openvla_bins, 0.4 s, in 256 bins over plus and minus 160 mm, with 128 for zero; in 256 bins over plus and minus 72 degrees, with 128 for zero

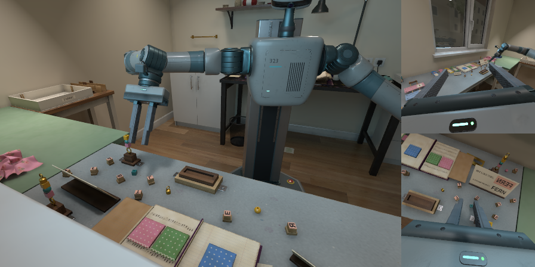R -188 21 631, -16 98 -8, -96 -14 23, 32. L 633 -142 483, -94 23 -26, -35 -59 73, 128. Base. Camera 1192, -3 -90 -44

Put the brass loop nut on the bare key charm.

157 156 108 153 119 118 64 128 128 128 128 128 128 255 128 128 128
